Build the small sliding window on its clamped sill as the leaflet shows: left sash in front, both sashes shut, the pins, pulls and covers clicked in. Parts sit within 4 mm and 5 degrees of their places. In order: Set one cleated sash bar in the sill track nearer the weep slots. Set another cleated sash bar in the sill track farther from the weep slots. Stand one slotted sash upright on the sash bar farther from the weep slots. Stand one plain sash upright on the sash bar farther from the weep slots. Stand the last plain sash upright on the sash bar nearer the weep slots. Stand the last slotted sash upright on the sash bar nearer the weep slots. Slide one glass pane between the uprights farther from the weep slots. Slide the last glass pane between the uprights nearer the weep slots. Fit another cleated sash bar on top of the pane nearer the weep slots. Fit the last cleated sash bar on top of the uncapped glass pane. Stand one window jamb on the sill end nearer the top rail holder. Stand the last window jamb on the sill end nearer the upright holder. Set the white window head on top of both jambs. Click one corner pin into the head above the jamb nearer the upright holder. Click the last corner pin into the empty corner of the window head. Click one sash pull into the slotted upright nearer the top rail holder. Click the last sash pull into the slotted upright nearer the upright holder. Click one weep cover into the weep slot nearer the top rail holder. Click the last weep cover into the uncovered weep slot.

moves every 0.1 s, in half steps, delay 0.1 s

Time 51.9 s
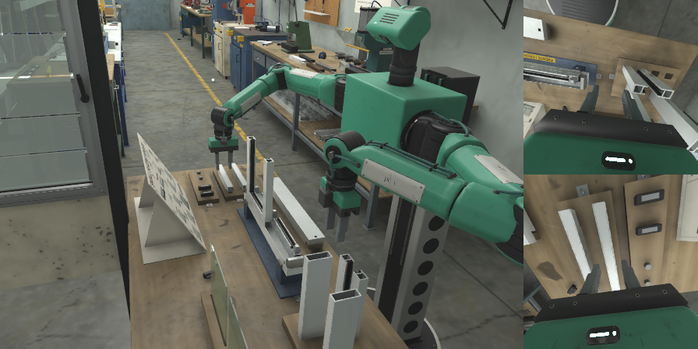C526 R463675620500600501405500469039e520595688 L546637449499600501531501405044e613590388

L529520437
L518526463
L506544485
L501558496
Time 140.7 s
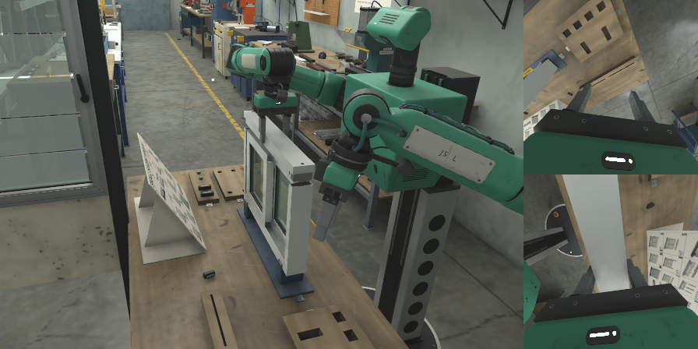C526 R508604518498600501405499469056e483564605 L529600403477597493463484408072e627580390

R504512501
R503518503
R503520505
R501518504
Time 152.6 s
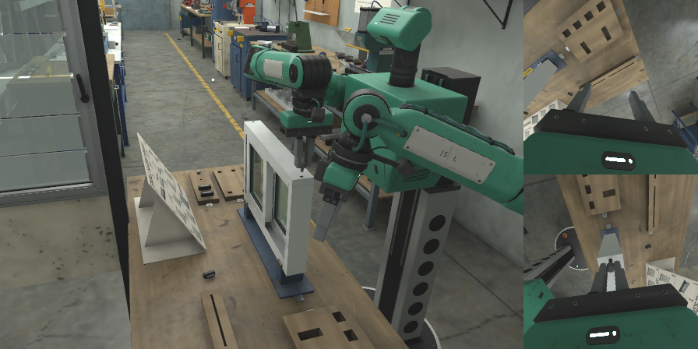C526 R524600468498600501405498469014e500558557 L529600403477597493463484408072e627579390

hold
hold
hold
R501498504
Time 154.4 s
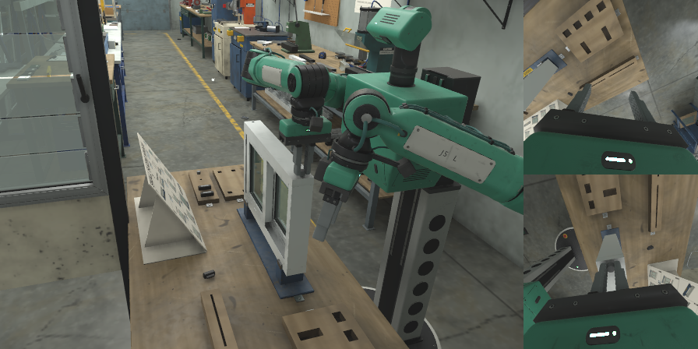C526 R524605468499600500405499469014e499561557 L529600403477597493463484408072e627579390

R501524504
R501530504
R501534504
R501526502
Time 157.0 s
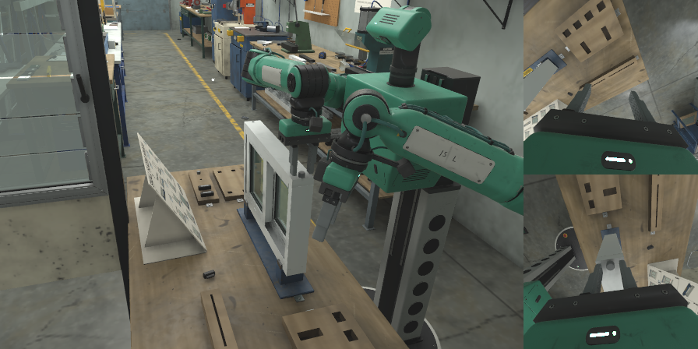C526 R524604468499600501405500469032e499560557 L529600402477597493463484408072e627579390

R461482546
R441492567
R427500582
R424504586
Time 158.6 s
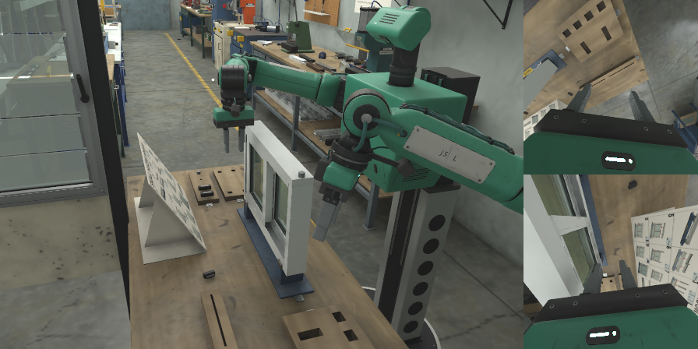C526 R478620534500600501405500469032e482575626 L529600403477597493463484408072e627579390

R461554593
R459554593
R461554593
R461554593
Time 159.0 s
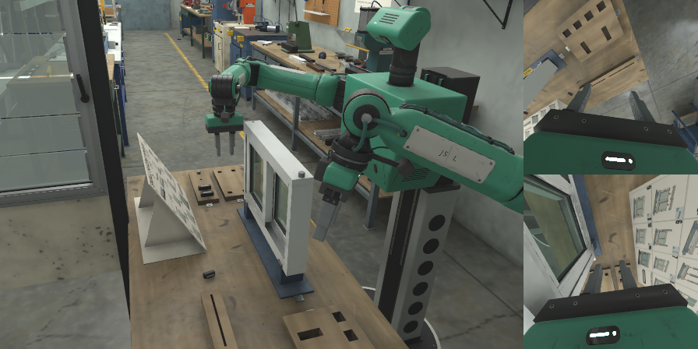C526 R469631553500600501405500469032e486583644 L529600403477597493463484408072e627579390

R461552595e535524573
R461552595e536518567
R461552593
R461554593
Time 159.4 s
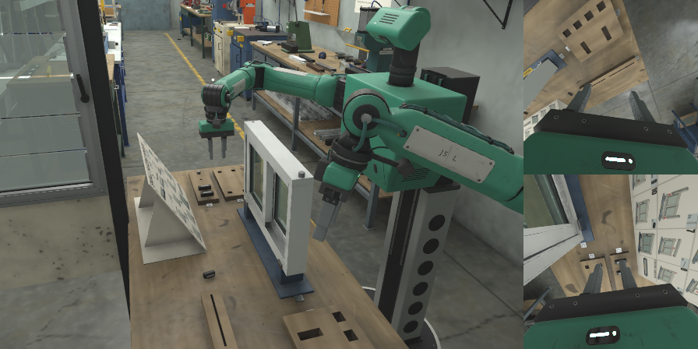C526 R461643573500600501405500469032e493588660 L529600403477597493463484408072e627580390

R461554593
R461552593
R463552594
R463552594
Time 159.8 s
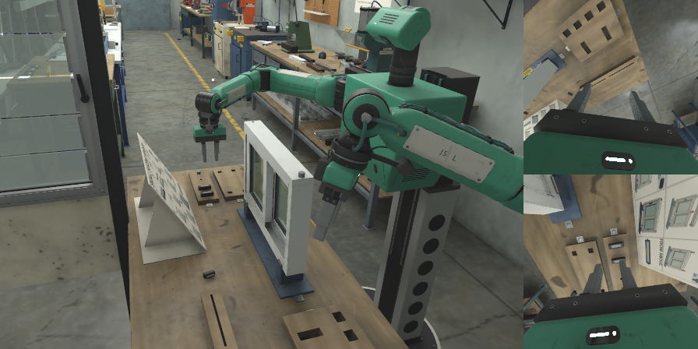C526 R453654592500600501405501469032e501593671 L529600403477597493463484408072e627580390

R461552593499500502500
R461552593e525510525
R461552595e520506520
R463550594
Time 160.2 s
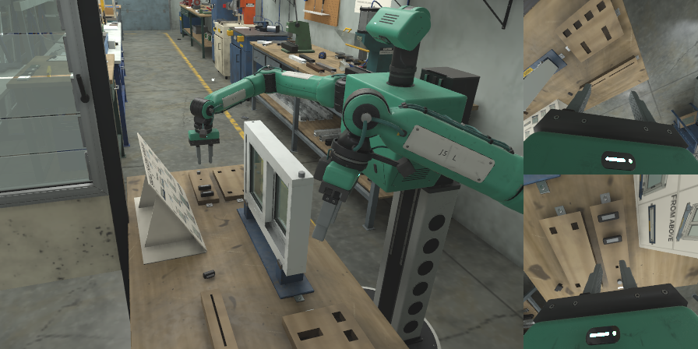C526 R444666612500600501405500469032e508597678 L529600403477597492463484408072e627579390

R464548590
R466544582
R475536566
R485524544
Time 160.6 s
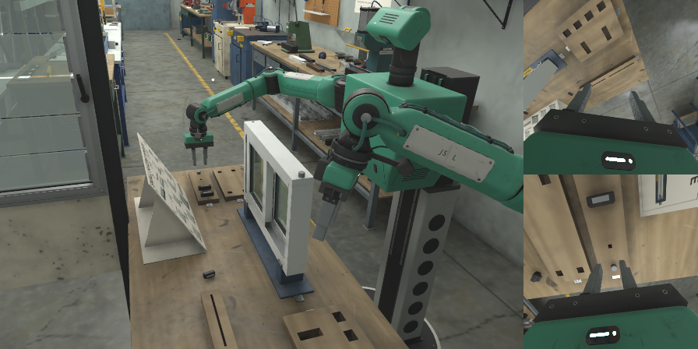C526 R437677631500600501405501469032e511599681 L529600403477597492463484408072e627579390

R493508521
R498500506
hold
hold
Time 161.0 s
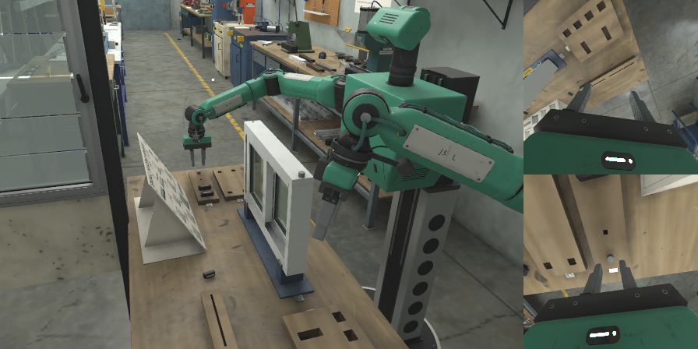C526 R434680637500600501405500469032e512600682 L529600403477597492463484408072e627579390

hold
hold
R502498499
R503498497
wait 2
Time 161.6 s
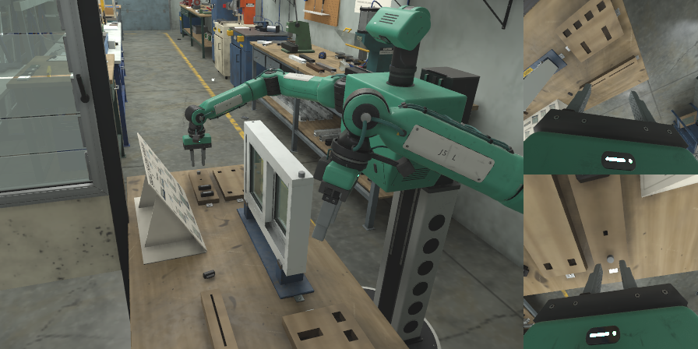C526 R434680637500600501405500469032e512600682 L529600403477597492463484408072e627579390

hold
R502516501
R502534501
R502542501
R502536501
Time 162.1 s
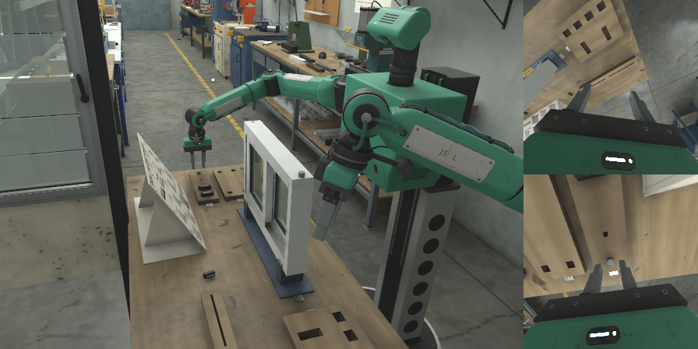C526 R434684637500600501405500469032e511601681 L529600403477597492463484408072e627579390

R504522501
hold
hold
R502498501500500500476
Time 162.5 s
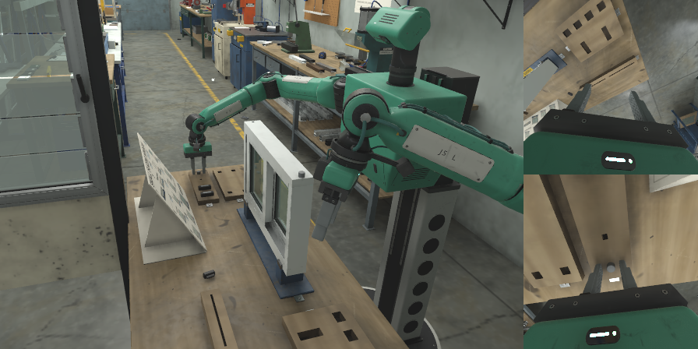C526 R435689637500600501405500469032e511603680 L529600403477597492463484408072e627579390

hold
hold
hold
hold
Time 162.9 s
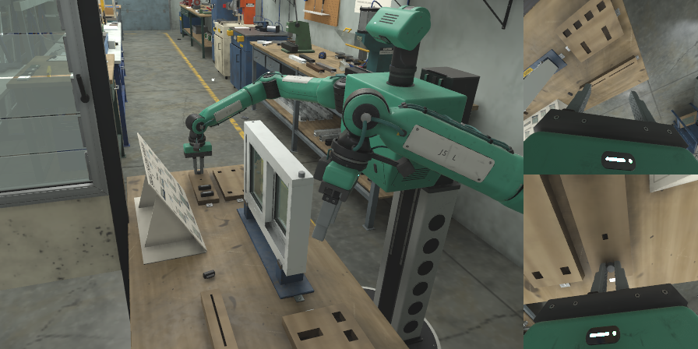C526 R435689637500600501405501469014e511603680 L529600403477597492463484408072e627579390

hold
R502482501
R502462499
R511450488
R521444476
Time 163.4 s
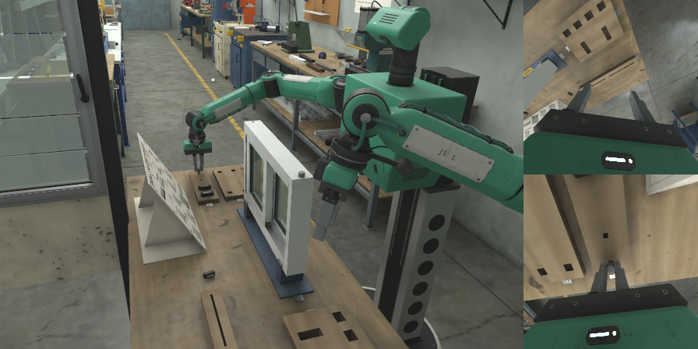C526 R435684636500600501405500469014e511602681 L529600403477597492463484408072e627579390

R535434460
R545426446e506474508
R551422441
R551420439
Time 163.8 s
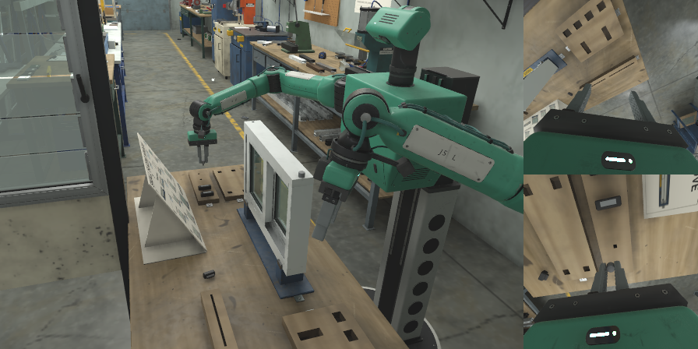C526 R442670627499600501405500469014e513598683 L529600403477597492463484408072e627580390

R551420439
R551422441
R550420443
R550416445
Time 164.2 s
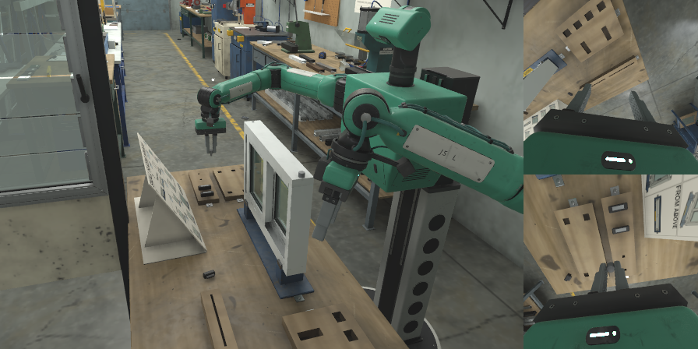C526 R452654614499600501405500469014e514594684 L529600403477597492463484408072e627580390

R549414447
R549414449e485470486
R548414450
R548414450
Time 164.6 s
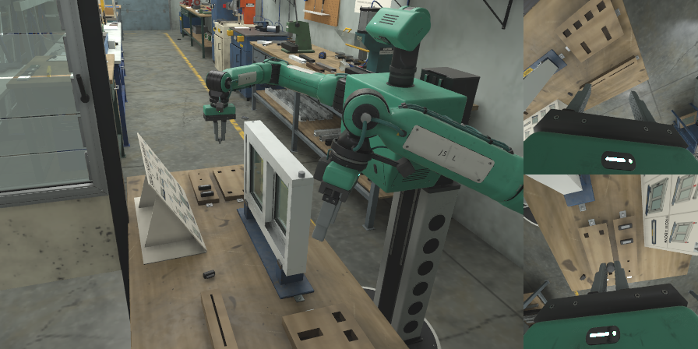C526 R462636603499600501405500469014e512589682 L529600403477597492463484408072e627580390

R550414451
R550414451
R550416449
R551418445
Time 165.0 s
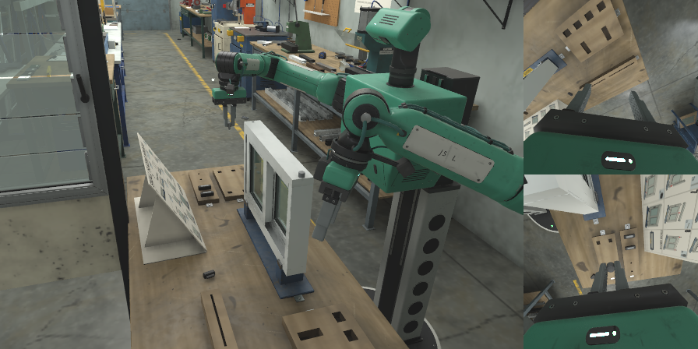C526 R472618592499600501405500469014e507582677 L529600403477597492463484408072e627580390

R554424442
R558434437e469452451
R561450433
R561466433
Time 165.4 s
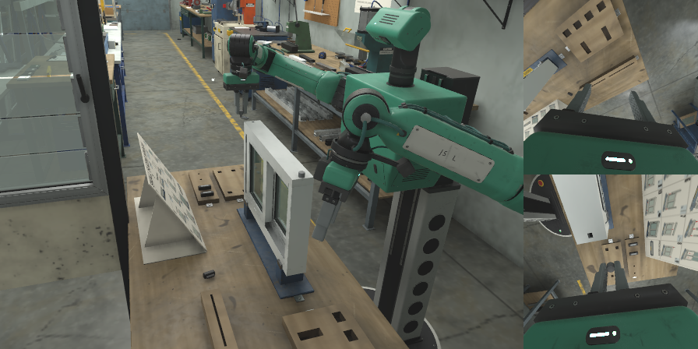C526 R483602579499600501405499469014e501574668 L529600403477597492463484408072e627580390

R547486446
R530496464
R516502486
R507500498
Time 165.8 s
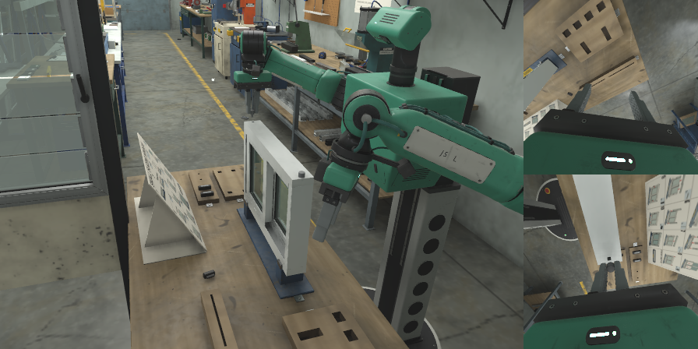C526 R492600568499600501405500469014e496568658 L529600402477597493463484408072e627579390

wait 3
R501500502
R503500505
hold
R501500504
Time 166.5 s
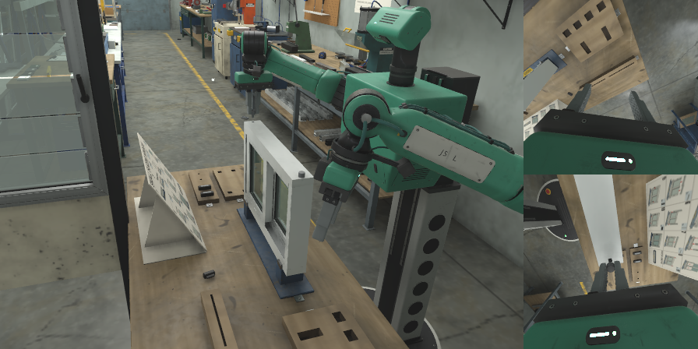C526 R492600568499600501405500469014e496568658 L529600403477597493463484408072e627579390

hold
hold
hold
R503508503
R504516501
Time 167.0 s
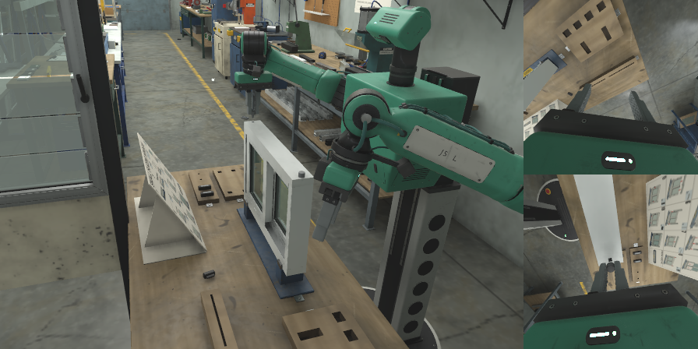C526 R492600568499600501405500469014e496568658 L529600403477597493463484408072e627579390

R504520501
R501520502
R501518502
R501514502
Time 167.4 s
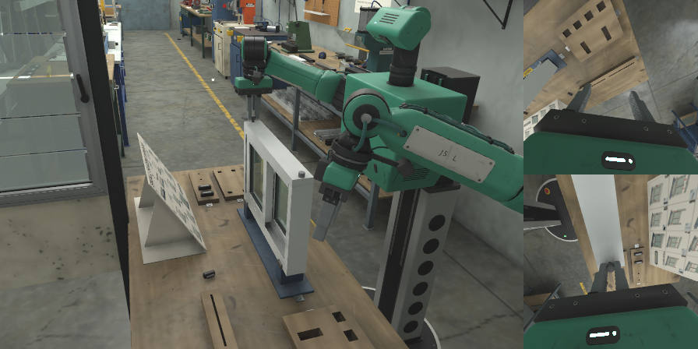C526 R492605568499600501405500469014e495570658 L529600403477597493463484408072e627579390

R501510502
R501508502
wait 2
R501514502
R501522502
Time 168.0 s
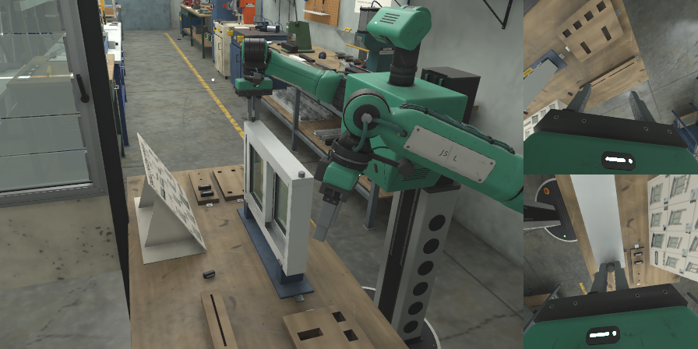C526 R492605568499600501405499469014e495571658 L529600403477597493463484408072e627579390

R501528502
R501526502
hold
hold
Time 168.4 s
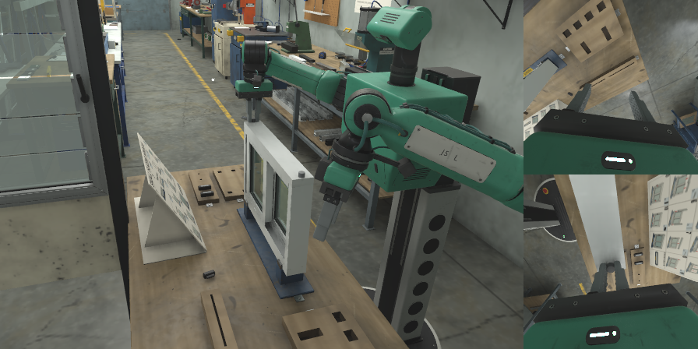C526 R492607568499600500405499469015e495572659 L529600403477597493463484408072e627579390

R501514502
R501504502
R501496502e502492501
R501490502
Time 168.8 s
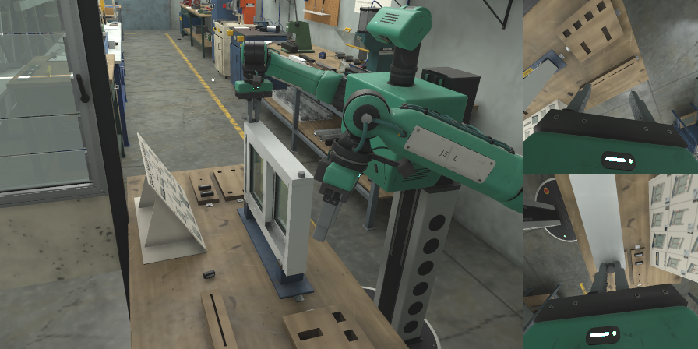C526 R492607568500600501405500469014e495572658 L529600403477597493463484408072e627579390

hold
R503492503
hold
R501496502
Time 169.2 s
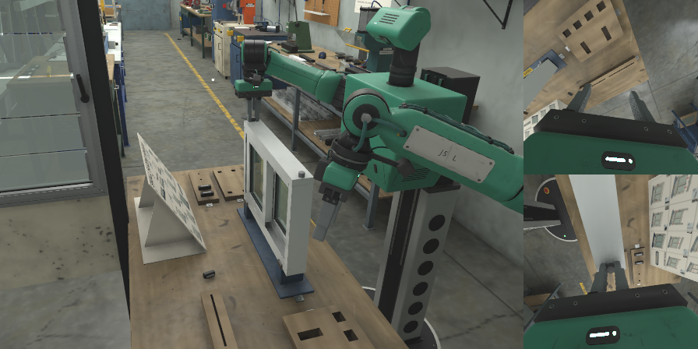C526 R492606568499600501405500469014e495571658 L529600403477597493463484408072e627579390

hold
R501502502
R501508502
hold
R501502502500500500518
